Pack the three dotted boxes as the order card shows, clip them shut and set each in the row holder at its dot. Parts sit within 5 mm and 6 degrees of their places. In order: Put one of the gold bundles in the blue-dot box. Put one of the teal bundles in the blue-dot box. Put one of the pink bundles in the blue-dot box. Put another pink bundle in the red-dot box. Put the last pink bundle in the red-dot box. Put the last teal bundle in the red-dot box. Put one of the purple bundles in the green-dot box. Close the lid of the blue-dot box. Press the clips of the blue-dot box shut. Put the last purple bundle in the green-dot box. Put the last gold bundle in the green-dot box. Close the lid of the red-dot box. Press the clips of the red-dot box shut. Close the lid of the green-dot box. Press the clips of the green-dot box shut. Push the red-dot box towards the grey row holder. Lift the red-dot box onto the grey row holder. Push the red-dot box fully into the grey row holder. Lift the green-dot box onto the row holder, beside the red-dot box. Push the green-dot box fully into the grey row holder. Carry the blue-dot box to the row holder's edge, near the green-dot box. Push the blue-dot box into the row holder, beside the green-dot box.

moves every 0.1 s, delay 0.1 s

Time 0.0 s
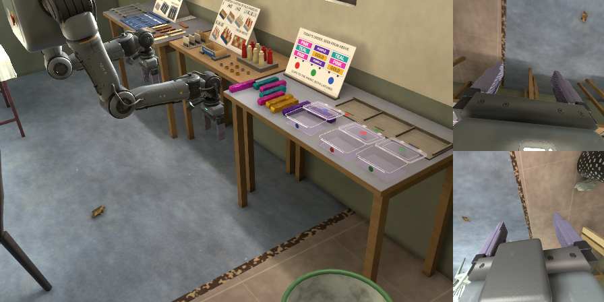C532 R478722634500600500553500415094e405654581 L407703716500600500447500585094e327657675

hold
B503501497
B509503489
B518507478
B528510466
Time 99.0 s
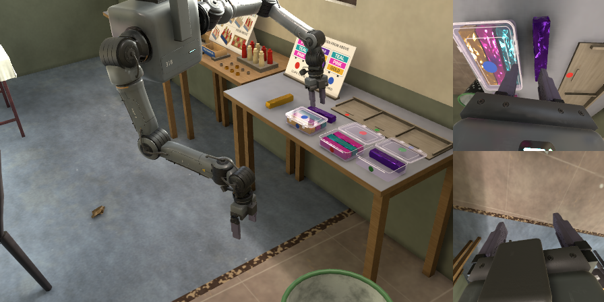C532 R503774554500600500444500417094e425707599 L594740719508599486590499543041e538635768

L509515513499487500500
L505518511500490500500
L502517507500493500500
L500510503
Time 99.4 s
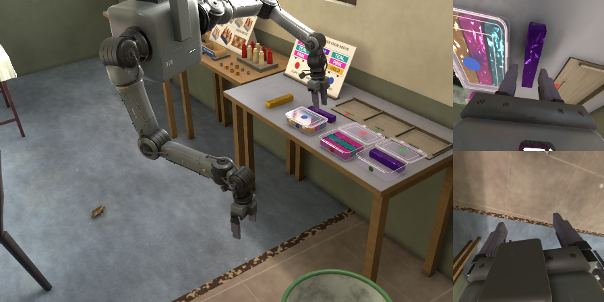C532 R503774554500600500444500417094e425707599 L598745723510599486580500560041e538637767

hold
hold
hold
L500500500
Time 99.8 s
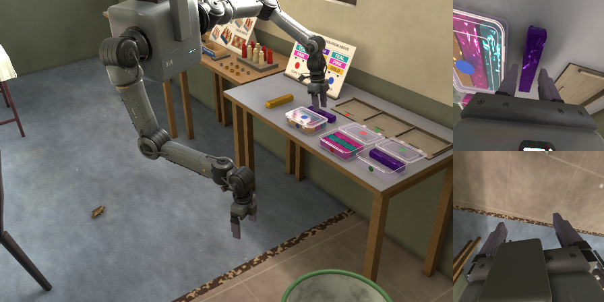C532 R503774554500600500444500417094e425707599 L598748724511598486578500562041e538638767

L501503500
L502508499
L502511498
L502511497500500499500e506503494
L502508498e504501496
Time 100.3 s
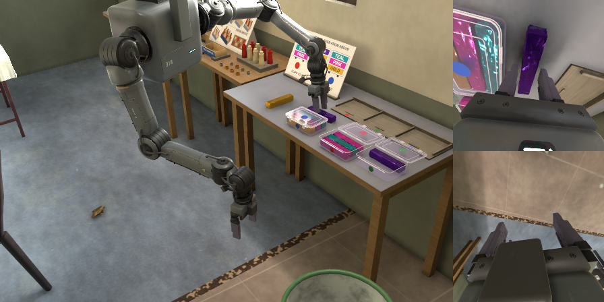C532 R503774554500600500444500417094e425707599 L598751724511599486578500562041e539640766

L502503499
hold
L500500500
L500500500500500500488
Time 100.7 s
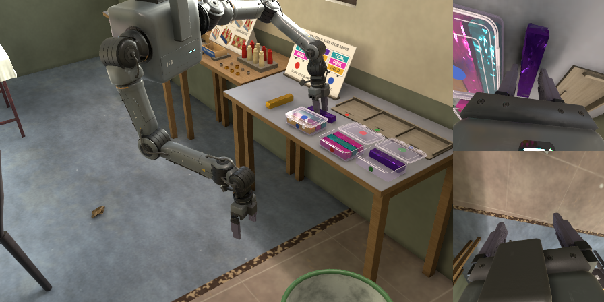C532 R503774554500600500444500417094e425707599 L599753723512598487578499562041e540640764

hold
hold
hold
hold
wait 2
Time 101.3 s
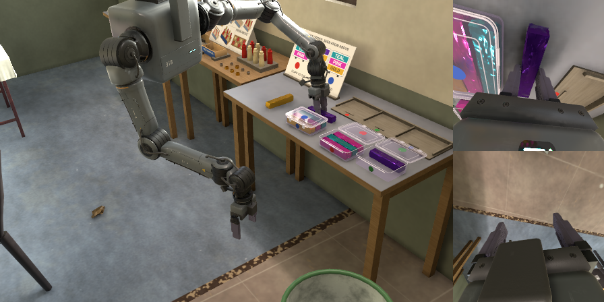C532 R503774554500600500444500417094e425707599 L599753723512598487578499562032e540640764

hold
L500492500500500500496
L500482500
L501469503
L502461505499499501500
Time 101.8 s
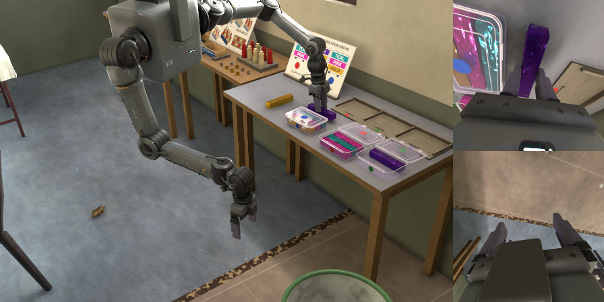C532 R503774554500600500444500417094e425707599 L599748723512598487578499562031e539639766

L502470505496494503500
L501486504492489506500
L501494502490486507500
L501496503491486506500
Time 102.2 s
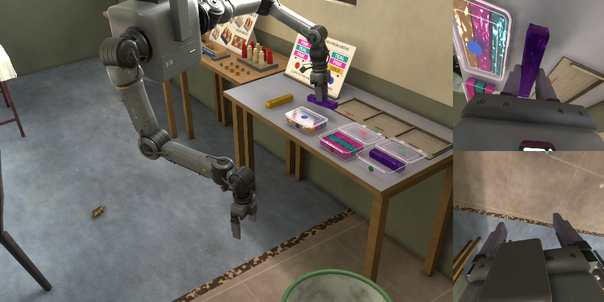C532 R503774554500600500444500417094e425707599 L600737725507598480570509571031e537634769

L501496503491487506500
L501497503490487506500
L502498504490486506500
L502498505490486506500
